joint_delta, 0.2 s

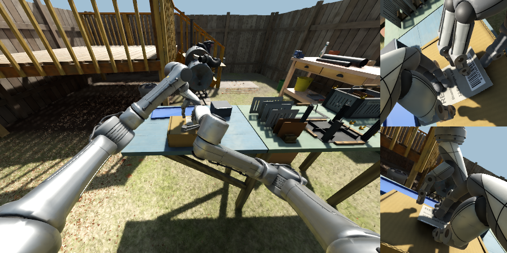R joints 50 26 -48 123 -3 -92 71, 654 -23 117, 53 18 -83, 85 -3 53, 18, tips 15 31 134, 25 66 135, 7 66 136, -11 67 132. L joints 76 20 -35 74 72 -97 -21, 723 5 106, 0 23 -97, -20 95 23, 33, tips 14 -26 134, 25 -74 135, 6 -76 135, -11 -76 131. Torso joints 543. Base. Head 0 36. Camera 143 0 458, 81 0 -58, 0 -100 0

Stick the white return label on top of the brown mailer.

R502500502504504496499501t500499500i500500500m500500500r500499500 L497500493498494502498505t500500500i500489502m500500501 B500500500 E500500
